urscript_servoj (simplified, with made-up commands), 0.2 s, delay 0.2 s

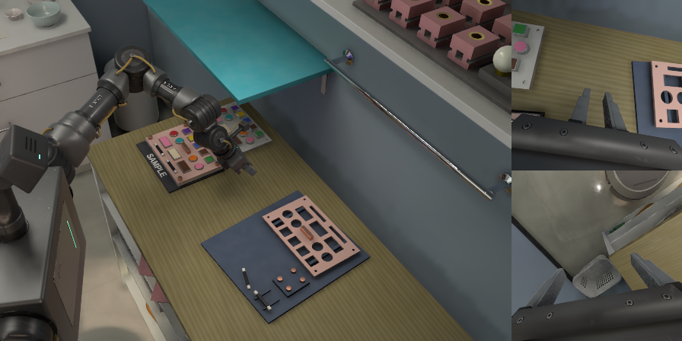R joints -18 134 22 114 -69 37 136, 417 -451 256, 0 0 -100, 0 100 0, 110. L joints 109 60 -119 110 -60 -27 -27, 585 452 78, 54 17 -82, 30 -95 0, 23. Torso joints 621. Base. Camera 421 -803 1289, 10 71 -69, 99 -14 0
right: servoj([-0.3063, 2.3398, 0.3818, 1.9857, -1.2015, 0.6397, 2.3812])
right: rq_move(0)
left: servoj([1.8978, 1.0387, -2.0739, 1.9187, -1.0477, -0.4729, -0.4736])
left: rq_move(202)
set_torso([0.621])
set_base([0.000, 0.000, 0.0000])

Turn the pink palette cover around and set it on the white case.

left: servoj([1.8596, 0.9952, -2.0251, 1.8855, -0.9191, -0.3399, -0.7873])
set_base([0.000, 0.000, -0.0003])
